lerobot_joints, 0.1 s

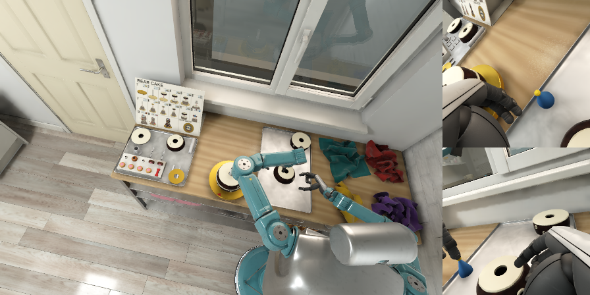R joints 69 22 -86 104 22 -33 113, 475 126 99, -14 83 -54, 99 17 -1, 43, tips 15 7 124, 15 87 126, 6 44 74. L joints 96 50 -90 108 75 -107 147, 482 282 117, 0 -25 -97, 1 -97 25, 65, tips 15 -7 124, 24 -87 125, 6 -87 125. Torso joints 259. Base. Camera -146 443 1263, 48 13 -87, 37 -92 7
{"right_j1.pos": 69.0, "right_j2.pos": 22.5, "right_j3.pos": -85.7, "right_j4.pos": 103.8, "right_j5.pos": 21.9, "right_j6.pos": -33.3, "right_j7.pos": 113.3, "right_grip.pos": 45, "right_thumb_x.pos": 15.1, "right_thumb_y.pos": 7.1, "right_thumb_z.pos": 124.3, "right_index_x.pos": 15.2, "right_index_y.pos": 86.6, "right_index_z.pos": 125.5, "right_middle_x.pos": 6.3, "right_middle_y.pos": 43.6, "right_middle_z.pos": 74.2, "left_j1.pos": 95.9, "left_j2.pos": 49.7, "left_j3.pos": -90.0, "left_j4.pos": 108.1, "left_j5.pos": 74.7, "left_j6.pos": -107.3, "left_j7.pos": 147.2, "left_grip.pos": 67, "left_thumb_x.pos": 14.9, "left_thumb_y.pos": -7.3, "left_thumb_z.pos": 124.2, "left_index_x.pos": 24.1, "left_index_y.pos": -87.1, "left_index_z.pos": 125.1, "left_middle_x.pos": 6.3, "left_middle_y.pos": -86.9, "left_middle_z.pos": 125.0, "t1.pos": 259.2, "forward.pos": 0.0, "left.pos": 0.0, "turn_left.pos": 0.0}

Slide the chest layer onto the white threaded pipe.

{"right_j1.pos": 69.0, "right_j2.pos": 22.4, "right_j3.pos": -85.7, "right_j4.pos": 103.7, "right_j5.pos": 21.9, "right_j6.pos": -33.3, "right_j7.pos": 113.3, "right_grip.pos": 45, "right_thumb_x.pos": 15.2, "right_thumb_y.pos": 6.8, "right_thumb_z.pos": 124.3, "right_index_x.pos": 15.2, "right_index_y.pos": 86.8, "right_index_z.pos": 125.5, "right_middle_x.pos": 6.3, "right_middle_y.pos": 43.8, "right_middle_z.pos": 74.8, "left_j1.pos": 95.8, "left_j2.pos": 49.7, "left_j3.pos": -90.0, "left_j4.pos": 107.9, "left_j5.pos": 74.7, "left_j6.pos": -107.3, "left_j7.pos": 147.1, "left_grip.pos": 67, "left_thumb_x.pos": 14.9, "left_thumb_y.pos": -7.1, "left_thumb_z.pos": 124.2, "left_index_x.pos": 24.1, "left_index_y.pos": -87.3, "left_index_z.pos": 125.1, "left_middle_x.pos": 6.3, "left_middle_y.pos": -87.1, "left_middle_z.pos": 125.0, "t1.pos": 259.2, "forward.pos": 15.5, "left.pos": -41.1, "turn_left.pos": 5.4}
